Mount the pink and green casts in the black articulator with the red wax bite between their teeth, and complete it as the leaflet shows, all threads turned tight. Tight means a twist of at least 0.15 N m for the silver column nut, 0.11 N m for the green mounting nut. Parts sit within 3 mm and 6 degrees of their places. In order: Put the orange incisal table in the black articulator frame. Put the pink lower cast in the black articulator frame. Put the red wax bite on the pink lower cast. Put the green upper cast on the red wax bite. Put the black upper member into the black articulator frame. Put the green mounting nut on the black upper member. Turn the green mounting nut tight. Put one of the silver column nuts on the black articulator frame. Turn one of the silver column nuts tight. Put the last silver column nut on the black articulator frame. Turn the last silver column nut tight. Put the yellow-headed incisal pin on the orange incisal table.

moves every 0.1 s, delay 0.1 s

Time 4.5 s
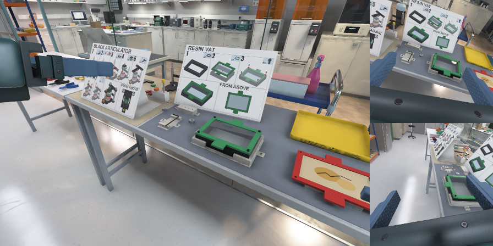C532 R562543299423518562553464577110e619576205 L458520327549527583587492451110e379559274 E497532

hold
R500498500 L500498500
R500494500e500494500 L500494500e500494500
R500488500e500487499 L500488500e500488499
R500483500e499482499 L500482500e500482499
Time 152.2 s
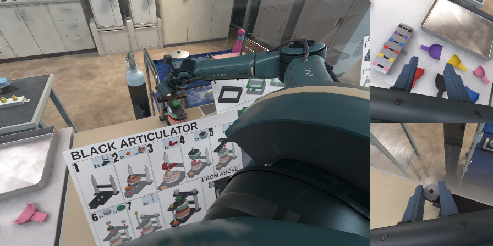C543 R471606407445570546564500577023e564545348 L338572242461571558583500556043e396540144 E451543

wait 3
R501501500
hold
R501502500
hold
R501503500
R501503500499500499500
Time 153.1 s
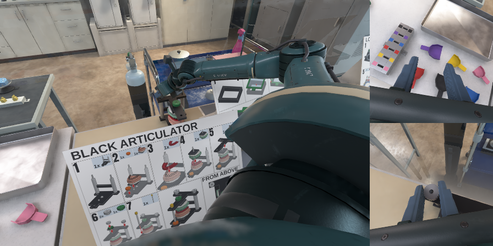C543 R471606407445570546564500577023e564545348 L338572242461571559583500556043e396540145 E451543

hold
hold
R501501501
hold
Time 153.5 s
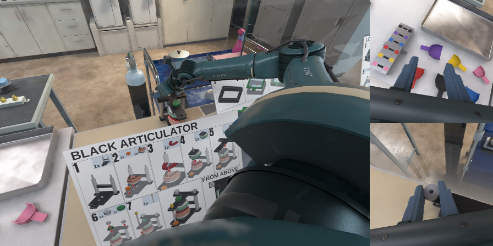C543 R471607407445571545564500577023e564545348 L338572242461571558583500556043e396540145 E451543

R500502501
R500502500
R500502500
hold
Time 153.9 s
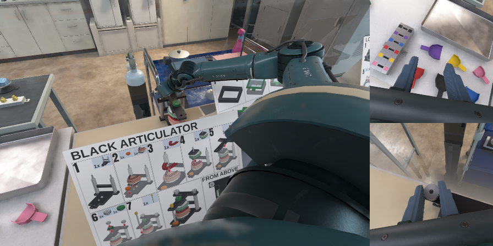C543 R471608407446571545564500577023e563545348 L338572242461571558583500556043e396540145 E451543

R500502500
R500502500
R500502500
R500502500
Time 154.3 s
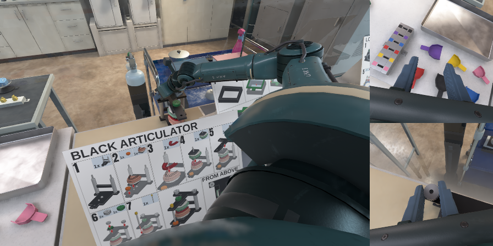C543 R471609407445571545564500577023e563545348 L338572242461571558583500556043e396540145 E451543

R500503500500500500500
R500504500
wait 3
R500504500499500499500
R500503500
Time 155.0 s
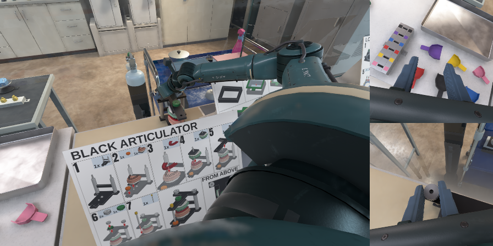C543 R470609407445570545564500577023e563545349 L338572242461571559583500556043e396540145 E451543

R500501501500500500500
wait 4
R500501501500500500520
hold
hold
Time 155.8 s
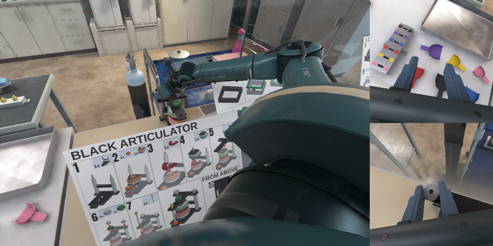C543 R471609407445571545564500577033e563545348 L338572242461571558583500556043e396540145 E451543

hold
hold
R500499499496500496500
R500498499492500490500
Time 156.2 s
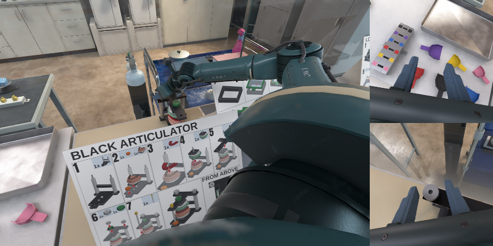C543 R471609407447573544564500577043e562545349 L338572242461571558583500556043e396540145 E451543

R500498499489500487500
R500500499488500487500
R501501499488500487500
R501501498489500486500
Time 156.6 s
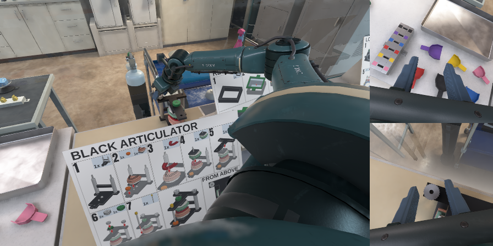C543 R471609407463588530564500577043e554544352 L338572242461571558583500556043e396540145 E451543

R501501498489500486500
R500501499489500487500
R500502499488500487500
R501502499488500486500
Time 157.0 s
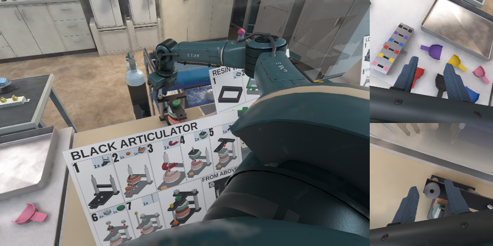C543 R471609406482597515564500577043e541544354 L338572242461571558583500556043e396540145 E451543

R501502499489500486500
R501503499490499487500
R500502499494483491500
R500500499498463496500
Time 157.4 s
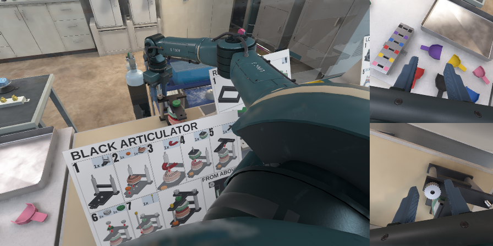C543 R472610406499600501556500583043e526544354 L338572242461571558583500556043e396540144 E451543

R501500499500453499500
R501500500500451500500
R500500501500450500500
R499500500501450501500
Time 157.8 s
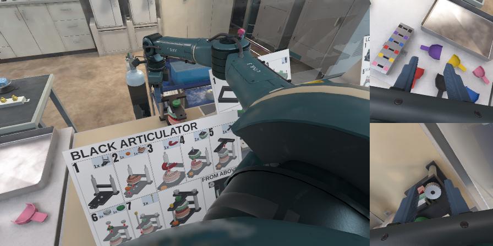C543 R472609406500600500488500599043e525545354 L338572242461571558583500556043e396540145 E451543

R500501500501450501500
R501500500500450500500
R500500501500450500500e497497500
R499500500500450500500
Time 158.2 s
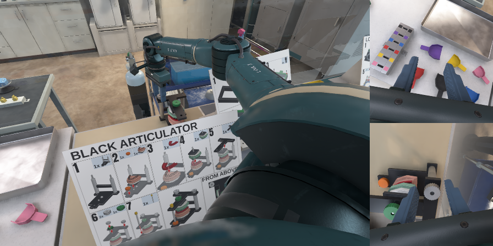C543 R472610406500600500423500564043e525545354 L338572242461571558583500556043e396540144 E451543

R500500500501450501500
R500500500500450501500
R500500500500450500500
R500500500501451500500
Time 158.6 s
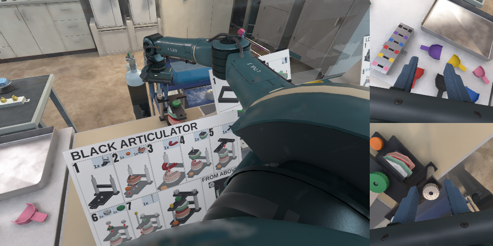C543 R472610406500600500400500495043e525545354 L338572242461571558583500556043e396540144 E451543

R500500500501467500500
R500500500500487500500
R500500500
hold
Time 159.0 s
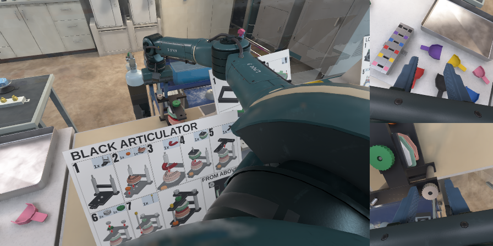C543 R472610406500600500406500466043e526545354 L338572242461571558583500556043e396540144 E451543

hold
R501500501
R501500503500500500476
hold
R500500501
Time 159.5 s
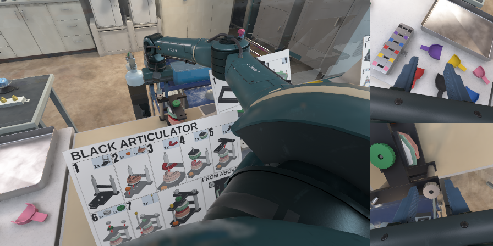C543 R472610407500600500406500466043e525545354 L338572242461571558583500556043e396540144 E451543

hold
hold
hold
hold
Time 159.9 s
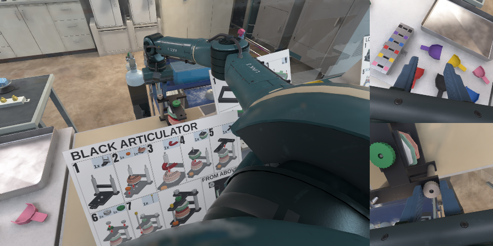C543 R472610407500600500406500466024e525545354 L338572242461571558583500556043e396540144 E451543

hold
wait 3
R500500500500504500500
R500500500500522500500
R500500500500541500500
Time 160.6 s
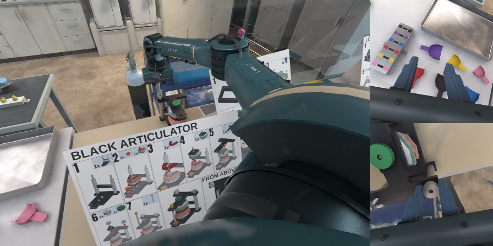C543 R472610407500600500402500479024e525545354 L338572242461571558583500556043e396540145 E451543

R500500500500551500500
R499500500499553500500
R499500500499553500500
R499500500500553500500
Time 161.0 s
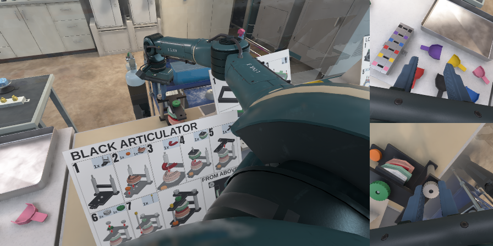C543 R472610407500600500415500553024e525545354 L338572242461571558583500556043e396540145 E451543

R498500501500552500500
R498500501499553500500
R498500501500553500500e497497501
R498500501500553500500
